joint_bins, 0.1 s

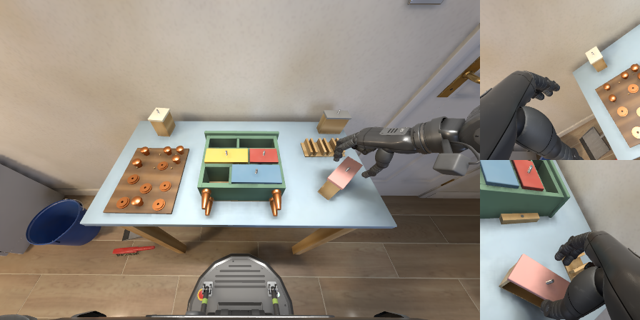R joints 102 90 -85 128 98 -61 -3, 380 -300 121, 0 0 -100, 76 65 0, 60, tips 15 9 125, 24 84 125, 7 84 125, -10 40 66, -21 39 59. L joints 37 110 16 108 112 -91 22, 327 418 368, 0 0 -100, -100 0 0, 96, tips 15 12 123, 21 -106 124, 4 -106 125, -13 -107 122, -28 -104 102. Torso joints 212. Base. Head 0 46. Camera 130 0 470, 60 0 -80, 0 -100 0

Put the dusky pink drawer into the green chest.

124 129 126 129 124 133 128 160 128 128 128 128 128 128 128 128 128 128 128 128 128 128 128 128 128 128 128 128 128 128 255 128 128 128 128 128 128 128 128 128 128 128 128 128 128 128 128 128 128 128 128 128
